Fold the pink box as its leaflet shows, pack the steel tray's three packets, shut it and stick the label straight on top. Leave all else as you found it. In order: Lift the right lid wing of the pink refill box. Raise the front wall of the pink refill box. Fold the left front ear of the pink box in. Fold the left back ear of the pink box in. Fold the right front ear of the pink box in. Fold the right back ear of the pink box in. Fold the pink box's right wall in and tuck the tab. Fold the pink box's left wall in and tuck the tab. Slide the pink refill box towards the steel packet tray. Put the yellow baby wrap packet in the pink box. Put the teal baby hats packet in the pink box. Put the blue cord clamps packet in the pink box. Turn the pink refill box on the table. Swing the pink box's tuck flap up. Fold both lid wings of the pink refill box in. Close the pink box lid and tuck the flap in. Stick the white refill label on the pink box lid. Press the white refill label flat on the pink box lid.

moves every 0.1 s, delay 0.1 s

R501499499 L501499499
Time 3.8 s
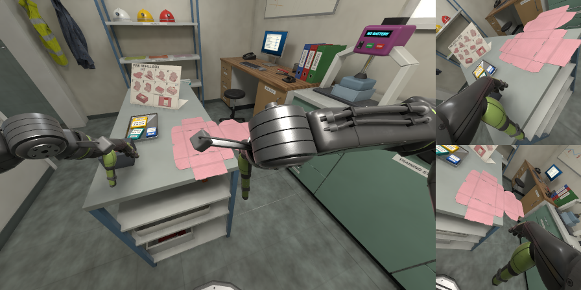C539 R523573311500600500509500600096t515488623i521606624m504606625r487607622l472604602e597529294 L432584327500600500490500401096t515512623i521394624m504394625r487393622l472396602e374544250 E506539

E495508
E485525
E477540
E478539
hold
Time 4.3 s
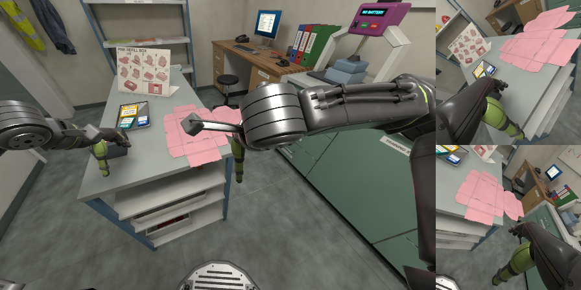C545 R518571313500600500503500600096t515488623i521606624m504606625r487607622l472604602e593527300 L426581324500600500496500400096t515512623i521394624m504394625r487393622l472396602e373542243 E502545

hold
hold
hold
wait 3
R501497499 L501496499
R501491499e500492500 L501490499e500492500
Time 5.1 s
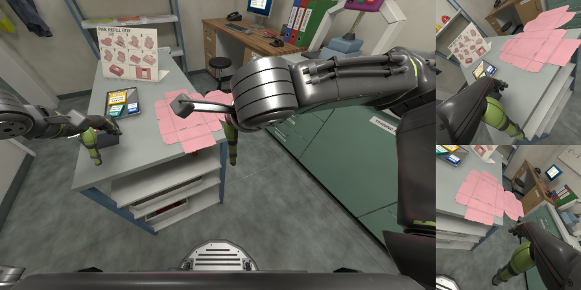C548 R515570315500600500500500600096t515488623i521606624m504606625r487607622l472604602e590525304 L423580322500600500500500400096t515512623i521394624m504394625r487393622l472396602e373540239 E500549

R501482499e500483500 L501482500e500483500
R501475499e500477500 L501475500e500477500
R501474499e500477500 L501473499e500476500
R501477499e500478500 L501476499e500478500
R501479499e500479500 L501479499e500480500
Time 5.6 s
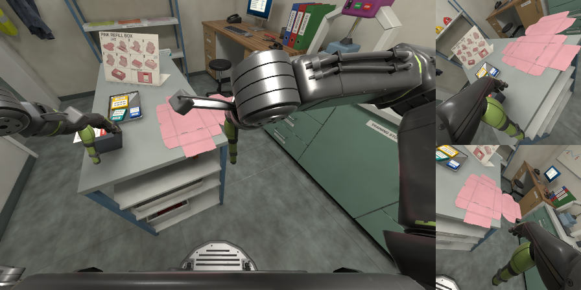C548 R515568314500600500500500600096t515488623i521606624m504606625r487607622l472604602e590525304 L423578322500600500500500400096t515512623i521394624m504394625r487393622l472396602e373539239 E500549

R501480499e500480500 L502480499e500481500
R501483499e500483501 L502483499e500484500
R502491499e500488502 L501490499e499491501
Re500495501
R501499499
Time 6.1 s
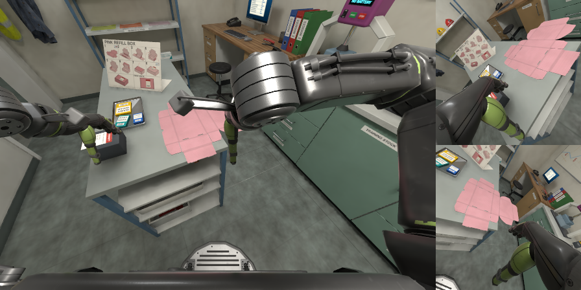C548 R515570314501600500500500600096t515488623i521606624m504606625r487607622l472604602e590525304 L423580322500600500500500400096t515512623i521394624m504394625r487393622l472396602e373540239 E500549

hold
hold
hold
B501497503
B502491509
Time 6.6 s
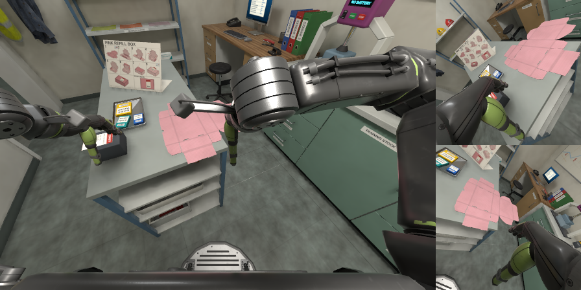C548 R515570314501600500500500600096t515488623i521606624m504606625r487607622l472604602e591525304 L423580322500600500500500400096t515512623i521394624m504394625r487393622l472396602e373540239 E500549

B505483517
B507475524
B510468531
B512461538
B514455544
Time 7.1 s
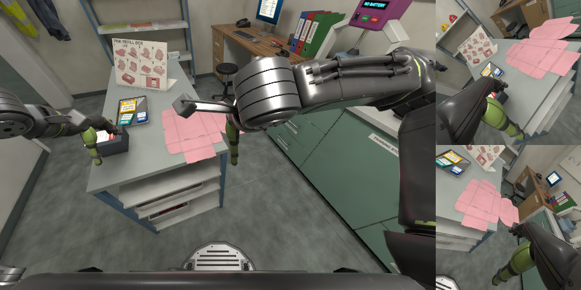C548 R516570315501600500500500600096t515488623i521606624m504606625r487607622l472604602e592525304 L423580321500600500500500400096t515512623i521394624m504394625r487393622l472396602e374539239 E500549

B516449550
B518445555
B519441559
B520438561
B521435564
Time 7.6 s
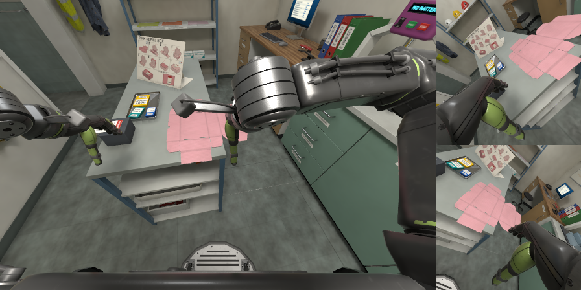C548 R516570315500600500500500600096t515488623i521606624m504606625r487607622l472604602e591525304 L423580322500600500500500400096t515512623i521394624m504394625r487393622l472396602e373540239 E500549

B523433567
B523432568
B523431568
B522432567
B522434565
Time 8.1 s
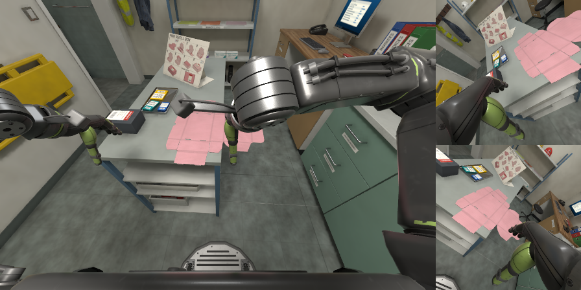C548 R515570315500600500500500600096t515488623i521606624m504606625r487607622l472604602e590525304 L423580322500600500500500400096t515512623i521394624m504394625r487393622l472396602e373540239 E500549

B521437562
B519441559
B518445555
B516449550
B514455544
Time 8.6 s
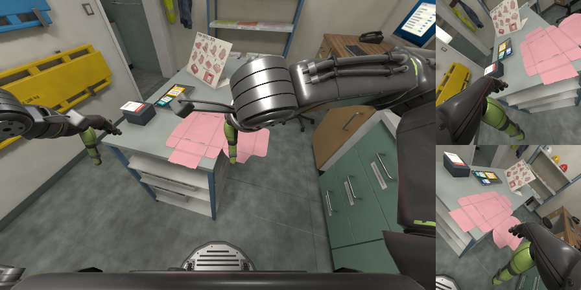C548 R515570315500600500500500600096t515488623i521606624m504606625r487607622l472604602e590525304 L422580322500600500500500400096t515512623i521394624m504394625r487393622l472396602e372541239 E500549

B512461539
B510468532
B508475525
B505482518
B503490510
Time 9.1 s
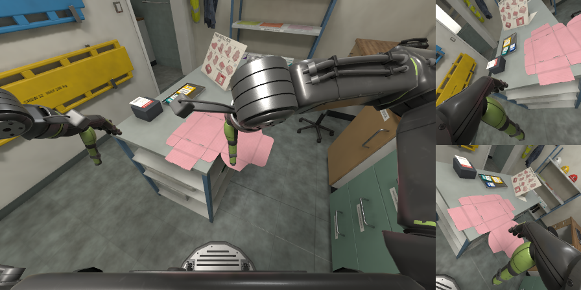C548 R515570314500600500500500600096t515488623i521606624m504606625r487607622l472604602e589525304 L422580321500600500500500400096t515512623i521394624m504394625r487393622l472396602e372541239 E500549

B501496504
B501495505
B502489512
B504481520
B506474527
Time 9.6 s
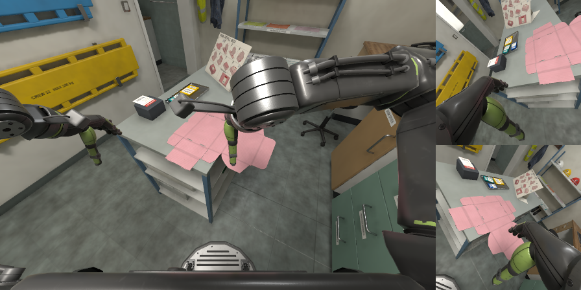C548 R515570314501600500500500600096t515488623i521606624m504606625r487607622l472604602e592525304 L423580322500600500500500400096t515512623i521394624m504394625r487393622l472396602e374541239 E500549

B509467533
B511461540
B512455546
B513451552
B515446556
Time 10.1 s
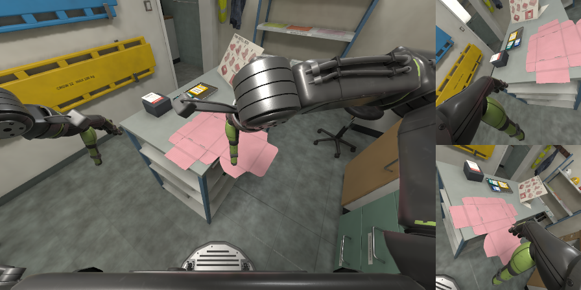C548 R516570315500600500500500600096t515488623i521606624m504606625r487607622l472604602e591525304 L423580321500600500500500400096t515512623i521394624m504394625r487393622l472396602e373539239 E500549

B516442561
B517438565
B519436567
B520433570
B520432572
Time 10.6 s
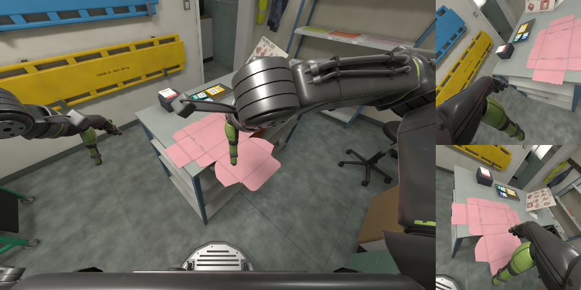C548 R515570315500600500500500600096t515488623i521606624m504606625r487607622l472604602e591525305 L423580322500600500500500400096t515512623i521394624m504394625r487393622l472396602e373540240 E500549

R500500501 B520430573
B521430573
B521430573
B520432572
B519434570
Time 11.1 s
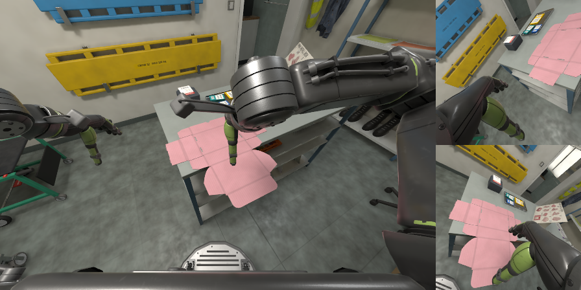C548 R515570315500600500500500600096t515488623i521606624m504606625r487607622l472604602e590525305 L422580322500600500500500400096t515512623i521394624m504394625r487393622l472396602e373540239 E500549

B518437567
B518439564
B516443560
B515447555
B513452550
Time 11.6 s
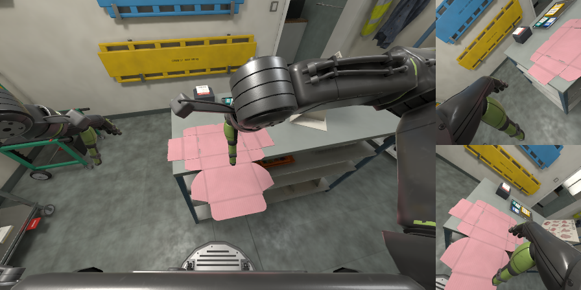C548 R515570315500600500500500600096t515488623i521606624m504606625r487607622l472604602e590525304 L422580322500600500500500400096t515512623i521394624m504394625r487393622l472396602e372541239 E500549

B511457544
B509463539
B508469533
B506476525
B504482518
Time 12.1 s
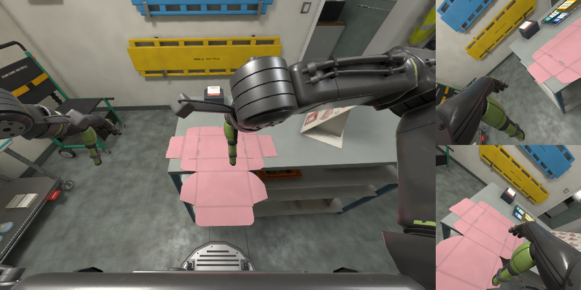C548 R515570314500600500500500600096t515488623i521606624m504606625r487607622l472604602e589525304 L422580322500600500500500400096t515512623i521394624m504394625r487393622l472396602e372541239 E500549

B503489511
hold
hold
hold
hold
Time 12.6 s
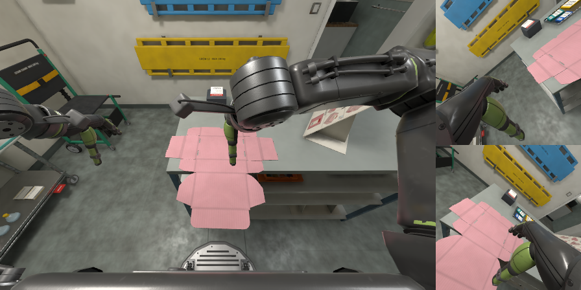C548 R515570314500600500500500600096t515488623i521606624m504606625r487607622l472604602e590525304 L422580321500600500500500400096t515512623i521394624m504394625r487393622l472396602e372541239 E500549

hold
hold
Rt501500500i500501500
Rt520512503i501507497m500504500r500501500
Rt550542495i502517492m500514497r499509497l499502499
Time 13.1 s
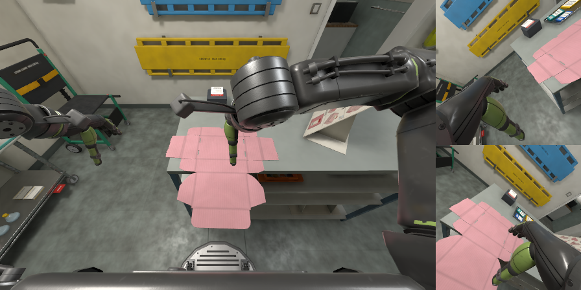C548 R515570314500600500500500600096t515488623i521606624m504606625r487607622l472604602e590525304 L423580321500600500500500400096t515512623i521394624m504394625r487393622l472396602e373540239 E500549

Rt558571477i504531479m500534488r498516493l495508495
Rt533587458i504529478m500533485r496529483l491514489
Rt493576456m501527483l491514486
Rt477546473i502509491m501514488r497519485l494509490
Rt483519489i501503497m500508492l497505494
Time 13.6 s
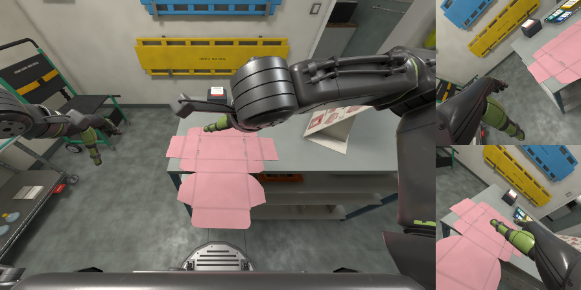C548 R515570314501600500500500600042t576583586i525636605m504645610r484635607l464617593e591525304 L423580322500600500500500400096t515512623i521394624m504394625r487393622l472396602e373540239 E500549

Rt494505497i500494504m500499501r499504496l498504495
Rt501499502i498471511m500478513r501489508l499500500
Rt502497503i498453505m500452515r503464515l502481510
Rt504495504i498455495m500442503r504447508l506461509
Rm500462496r503454498l506457501
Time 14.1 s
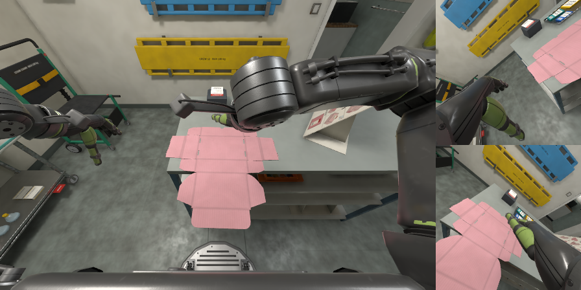C548 R515570314500600500500500600001t560600577i524607616m504626618r484628610l462615594e590525304 L423580322500600500500500400096t515512623i521394624m504394625r487393622l472396602e373540239 E500549

Rt505497500m500483495r501472492l504471492
Rt503498500i500496497m500493496
Rt501498500l500495496
hold
Lr500503501
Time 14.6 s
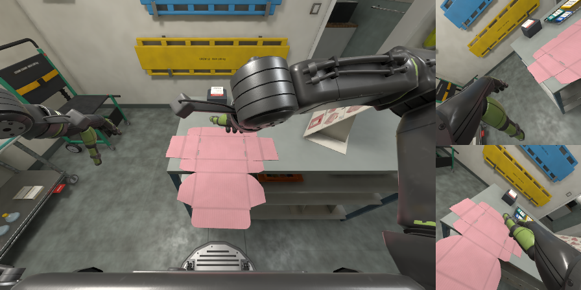C548 R515570314500600500500500600000t565596579i523581606m505585611r486579606l468569592e590525304 L423580322500600500500500400096t515512623i521394624m504394625r487393622l472396602e373540239 E500549

Li501500500m501500500r500525500l501510505
Li502500500m502500500r501555484l504540505
Li502500500r502558458l507562483
Lr502536446l506551456
Lr501512463l503523457
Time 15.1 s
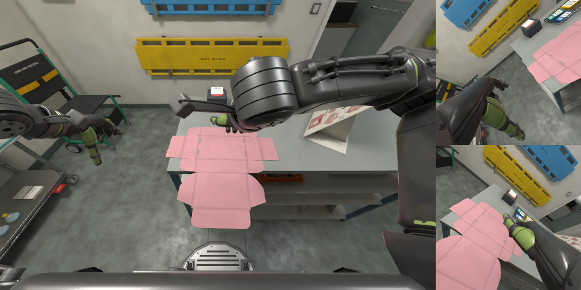C548 R515570314500600500500500600000t564595579i523580605m505584611r486579606l468568591e590525304 L423580322500600500500500400096t515512623i523395624m506394625r488449604l476439606e373540239 E500549

Ll500502475
Lr500500497l500499494
R501500500500499500500 L501499498t500494501i500509501m500507500l500499496
R503503503500496501500 L504502496503503498500t500488501i500515501m500512500
R505507507501492502500 L509505493505507495500t500486501i501514500m500512500e501584504
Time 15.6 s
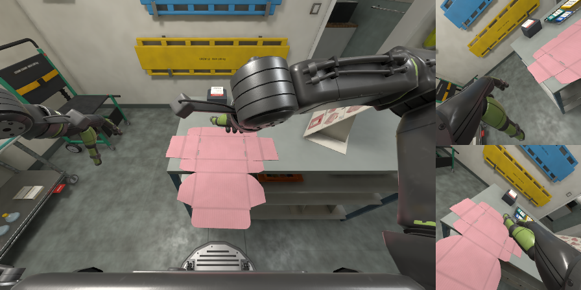C548 R515570315501600500499500600000t564595579i523580605m505584611r486579606l468568591e591525304 L422580321500600500500500400096t515511623i523397625m506396625r490460567l478461562e373541239 E500549

R507511511501488503500 L512509490508510493500t500487500i501511500m500512500e512595499
R508514514500485503500 L512512486509511492500t500487500i500512500m500512500
R510515516500484504500 L513513485510512492500t500487500i500513500m500512500
R510515516501484504500 L513513485511513492500t500488500i500510500m500512500
R509515516501484504500 L513513485511513491500t500497500m500505500
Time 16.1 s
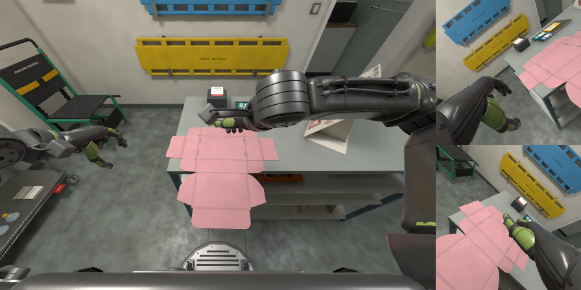C548 R518577321496600499476500597000t564595579i523580605m505584611r486579606l468568591e603536301 L428586317514598514483516403056t515489624i524420625m506416625r490460567l478461560e380585235 E500549

R508516516501484504500 L512514486510512491500t500498500m500505500
R509516517501484504500 L512514486510512491500t500497500i500501500m500504500
R509515517501484504500 L512514486511513491500
R509515516501483504500 L513514486511513491500t500493499i499504499m500503499r500500499l501500499e536527476
R509515516501483504500 L513514487511513491500t500499500i500501500m500501500l501500500e535523480
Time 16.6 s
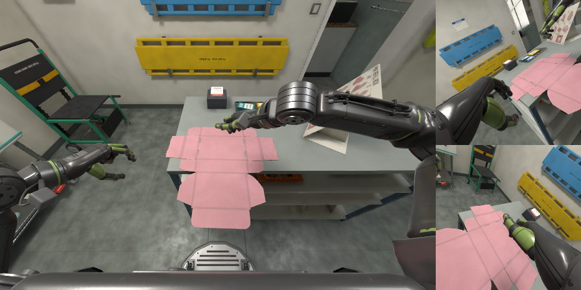C548 R522585331489599498449496586000t564595579i523580605m505584611r486579606l468568591e614547293 L435593310535590527466539415041t515482624i524426625m506426625r490460567l478461560e398607219 E500549

R509515516501484504500 L513514487510513491500i500499500m501499500e532518483
R509515517501484504500 L512514487510513491500
R508516517501484504500 L512515487511513491500m500499500
R508516517502484504500e500510499 L512515487511513491500
R508515517502483503500 L512515487510514491500
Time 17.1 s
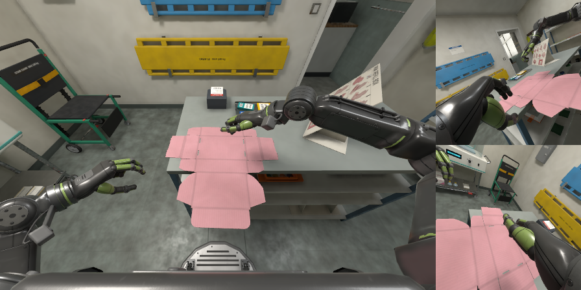C548 R526594340483598495426491566000t564595579i523580605m505584611r486579606l468568591e618555290 L442601304556576534456562435040t515480624i524426625m507425625r490460566l479461559e415617210 E500549

R508515517501483503500 L513515488510514492500
R508516517501483504500 L512515488511513492500
R508516517501484504500 L512515488510513491500
R508515517501484503500 L513514488510513491500
R507515517502483503500 L513515488510513491500
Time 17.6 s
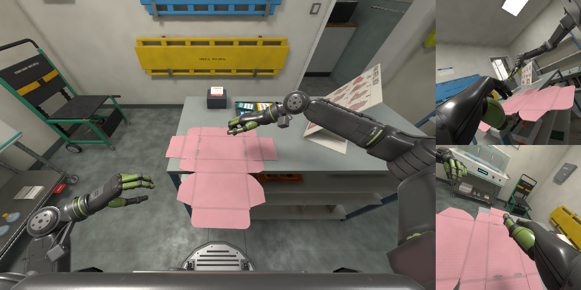C548 R530603349478597490410484541000t564595579i523580605m505584611r486579606l468568591e614563292 L449609297576558531455580460040t515481624i524426625m506425625r490460566l479461559e426621209 E500549

R507516517502483504500 L512515488511513491500
R507516516501484504500 L512514488511513491500
R507514515501485503500 L512513489509512492500e501503508
R506511512501487502500 L510511490508511493500e494500505
R504507507501492501500 L506507493505507496500e494499503
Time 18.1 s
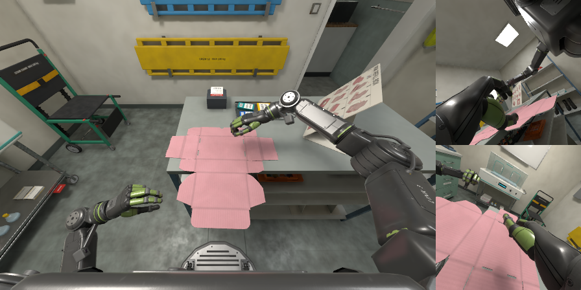C548 R533612358475596484403477512000t564595579i523580605m505584611r486579606l468568591e602570300 L456616291590539521463592487040t515481624i524426625m506425625r490460566l479461559e431624212 E500549

R502502503501496501500 L502503496502503499500
hold
hold
L501499499500500500500
R500499500
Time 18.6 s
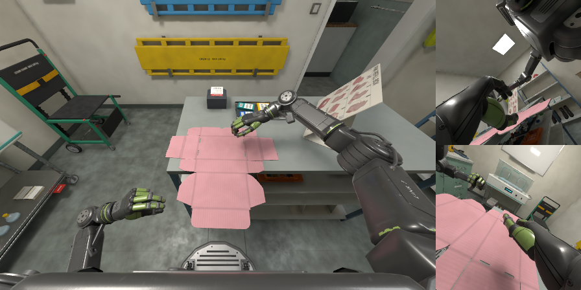C548 R535614360475595483403475504000t564595579i523580605m504584611r486579606l468568591e597571302 L458618289592535517466594494040t515481624i524426625m506425625r490460566l479461559e430624213 E500549

hold
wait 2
R500498498
L500498498
hold
hold
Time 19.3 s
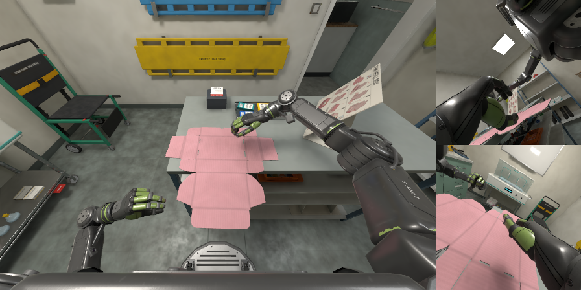C548 R534614360475595483403475504000t564595579i523580605m504584611r486579606l468568591e597571302 L458618289592534517466594494040t515481624i524426625m506425625r490460566l479461559e430624213 E500549

hold
B505500499
B516500496
B529499492
B536499491
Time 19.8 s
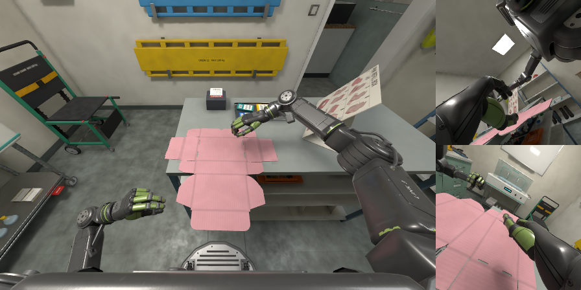C548 R535613361475595484403475504000t564595579i523580605m505584611r486579606l468568591e597571303 L458617289592534517466594494040t515481624i524426625m506425625r490460566l479461559e430624214 E500549

B533499492
L500500501 B522499495
hold
L500497491
hold
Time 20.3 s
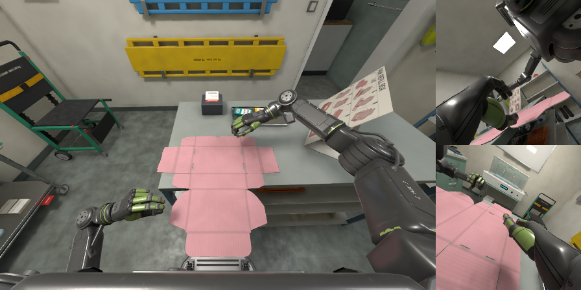C549 R534614359475595482403475504000t564595579i523580605m504584611r486579606l468568591e598570299 L458618287592535517466594494040t515481624i524426625m506425625r490460566l479461559e430623210 E500549

hold
hold
hold
hold
hold
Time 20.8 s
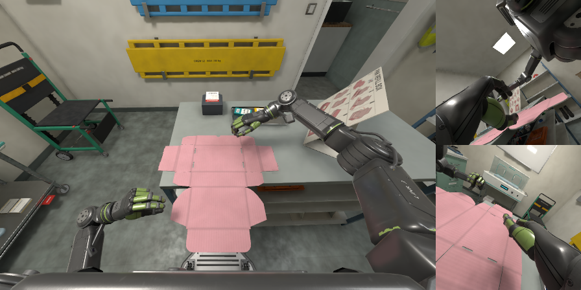C549 R535614360475595483403475504000t564595579i523580605m504584611r486579606l468568591e597571302 L458618289592534517466594494040t515481624i524426625m506425625r490460566l479461559e430624213 E500549

hold
hold
R500509499 L503505500t500495500i500504500m500505500
R500521499 L507512501
R501533499 L512517501i500504500
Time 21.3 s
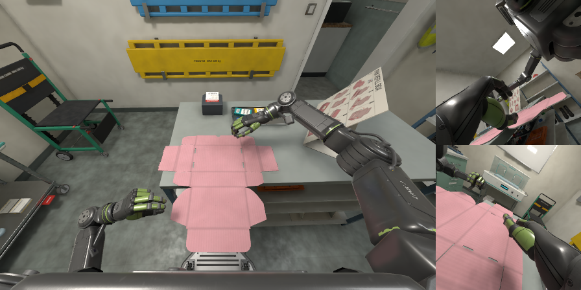C548 R535617360475595483403475504000t564595579i523580605m504584611r486579606l468568591e597571302 L459620289592534517466594494035t515478624i524428625m506428625r490460566l479461559e430624213 E500549

R501538498 L515519500t500496500e504501501
R501534497500500499500 L520517501i500504500m500504500e501500500
R500527498 L524514502t500496499i500502500m500502500e497499499
R500519499 L526511503t500492498i500504499m500505499r500500498l500500498e500500501
R500512499 L525509503t500491498i500504499m500504499r500500497e502501502
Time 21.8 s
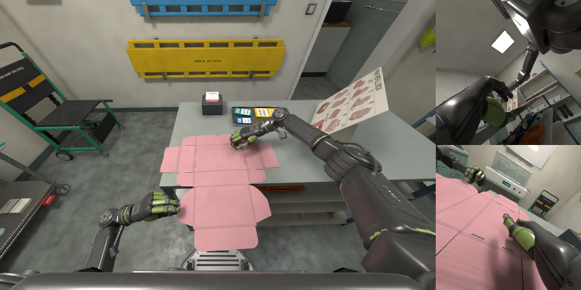C548 R535634360476595483403476504000t564595579i523580605m504584611r486579606l468568591e593579301 L469629290592534517466594494025t515472624i524432625m506433625r490460566l479461559e432624213 E500549

R501507499m500500501 L520506502501500500500t501492498i499504499m500504498l501500497e503502502
R501507499 L513504502t501494499i499504500m500504499r500500497
L506501502t501495499i500503500r500500497l501499498
Rm500501502 L502500501t500495499i500503500m500503500r500500497l500500498
Rm500501503 Lt500493498i500504499m500504499r500500497l500500498
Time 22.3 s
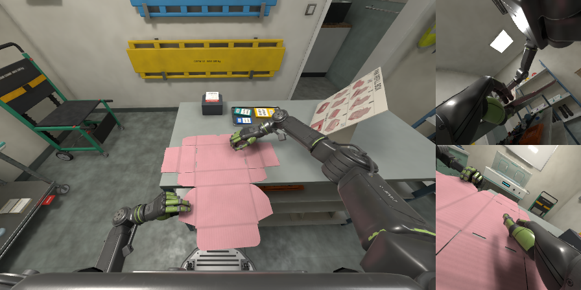C548 R535635360474595484403475503000t564595579i523580605m505584609r487578605l468568591e591580302 L477631292592534517466594494008t516462622i523438624m506439623r490460561l479460555e433625215 E500549

R501506499499501498500 L500499500t500493498i499505499m500505499r500499497l500499498
L500496500498500500500t501493498i500505499m500504499l500499498
Rm500501503r500501502 L500492501495500500500t501493498m500504499r500499498l500499498
Rm500501504 L499485503490500500500m500504499r500499498l500499498
L499478504485500500500t501492498i499504499m500504499
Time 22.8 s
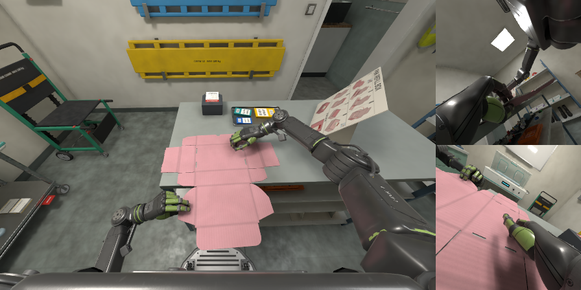C548 R535635360474595485403474504000t564595579i523580605m505584610r487578605l468568591e592581302 L477629292592535515466594489001t516458621i523442624m506442623r490459558l478459552e433625214 E500549

Rm499501504 L500474507482500500500m500505499r500499499
L500473509481499500500t500491497r500498499
L500473511481499500500t500490496i500505499m499505498
L500474514481499500500
L500475516481500499500
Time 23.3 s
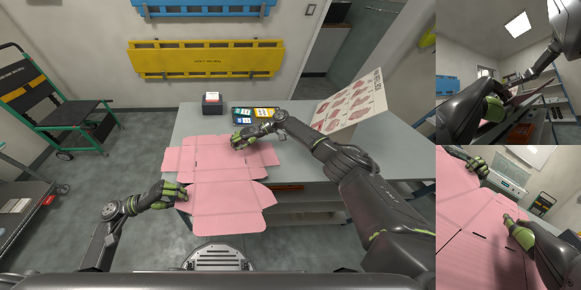C548 R535634361474595485403474504000t564595579i523580605m505584611r487579607l468568591e592580302 L477616296592538502466585459000t516458622i523444624m506444624r490457556l478459551e427623214 E500549

Rm499502504 L501477518481499499500t500489496
Rr500500499 L501478520481499500500
L501480521481499500500
L501482523481500500500t500488496m500504499
L502484524481500500500e477491527
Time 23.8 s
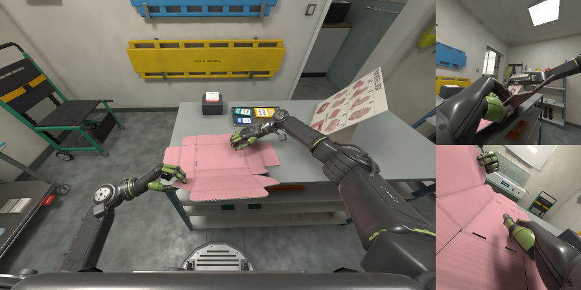C548 R535635361474595485403474504000t564595579i523580605m505584611r487579606l468568591e592580302 L477604304593536489467565432000t516459622i524444624m505445623r490457556l478459551e417621222 E500549

Rm500503504 L501485526481499500500
L501487527480499500500t500488495i499505498
L501490527480500500500
L501492528481500501500
Rm499504504 L502494529481499501500
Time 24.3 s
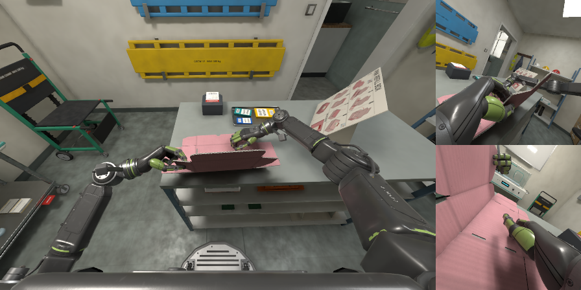C548 R535635360474595485403474504000t564595579i523580605m505583611r487579606l468568591e592581302 L476596317593529477467537413000t517458623i524444624m506445624r490457556l478459551e407616237 E500549

L502496529481499501500
L502499529481500501500
Rm499505504 L502501529481500501500
L503504529481500501500
L503506529481500501500
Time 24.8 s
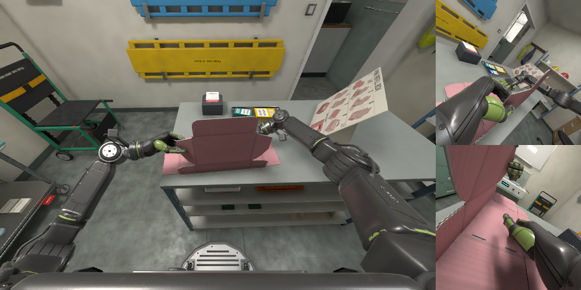C548 R535635360474595485403474504000t564595579i523580605m505583611r487579606l468568591e592581302 L476594332593520468467505406000t517459623i524444624m506446624r490457556l478459551e402610253 E500549

L503508528481500501500
Rm499506505 L503510528480500501500
L503512526480500501500
L504514525481500501500
L504516524482500501500
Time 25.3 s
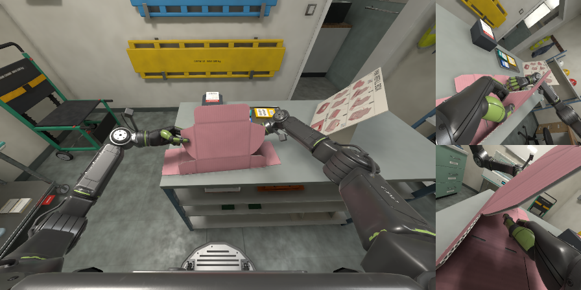C548 R535635360474595485403474504000t564595579i523580605m505583610r487579606l468568591e593581301 L476598346593507463467471410000t516458622i524444624m506446624r490457556l478459551e405605268 E500549

Rm499507505 L505516521482500500500
L505513516486500500500
L504508510491500501500
L504504504
hold
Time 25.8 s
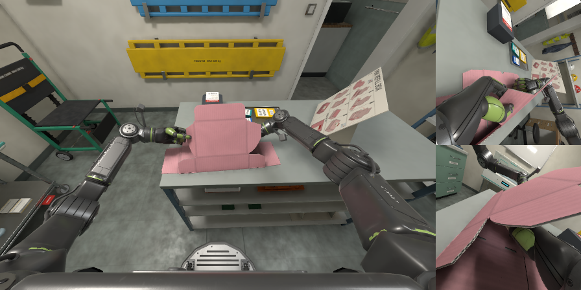C548 R535635360474595485403474504000t564595579i523580605m505584611r487579606l468568591e592580301 L476603355593498463467450420000t515457622i524444624m506444625r490457556l478459551e410602277 E500549

Rm499507505 Li499504499m500506497
hold
L504500498
L504497494504501500500
L504493489509501500500
L504489482514501500500
L503487477517500500500
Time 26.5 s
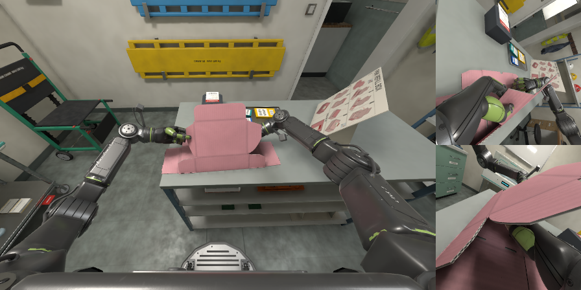C548 R535635360474595484403474504000t564595579i523580605m505584611r487579606l468568591e593580301 L476602353593500463467455417000t515457622i523444624m506444625r490457556l478459551e409603276 E500549

Rm499507505 L503487474519500500500
L503489473519501500500
L503491472519501500500
Rm499507505 L502493472519501500500e492507474
L502495471519501500500
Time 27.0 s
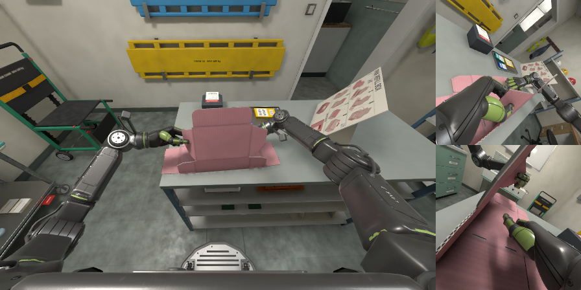C548 R535635360474595485403474504000t564595579i523580605m505585611r487579606l468568591e592580301 L476595341593513466468485407000t516457622i523444625m506444624r490457556l478459551e404607264 E500549

R499506498 L502498470520501500500
R499499500 L501500470520501500500
R499492503m499506505 L501502471519501500500
R498482506499501498500 L501504471519501500500
R498474508499503498500m500498499 L500507470520501500500
